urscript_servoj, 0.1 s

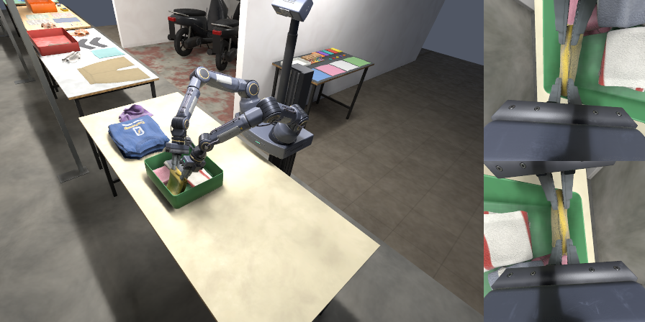R joints 2 67 27 64 -39 28 -67, 697 12 139, 43 44 -79, 88 -1 48, 9. L joints 1 59 14 70 -44 31 -60, 697 98 139, 47 -18 -87, -88 0 -47, 11. Torso joints 575. Base. Camera 1114 955 1045, -52 -56 -64, -78 63 8
servoj([0.0383, 1.1728, 0.4662, 1.1238, -0.6891, 0.4958, -1.1610]) # right
rq_move(234) # right
servoj([0.0116, 1.0317, 0.2385, 1.2149, -0.7699, 0.5379, -1.0422]) # left
rq_move(228) # left
set_torso([0.575])
set_base([0.000, 0.000, 0.0000])

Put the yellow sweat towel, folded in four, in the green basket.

servoj([0.0383, 1.1624, 0.4609, 1.1475, -0.6881, 0.4920, -1.1491]) # right
rq_move(243) # right
servoj([0.0066, 1.0192, 0.2268, 1.2390, -0.7597, 0.5308, -1.0381]) # left
rq_move(240) # left
set_base([0.000, 0.000, -0.0001])
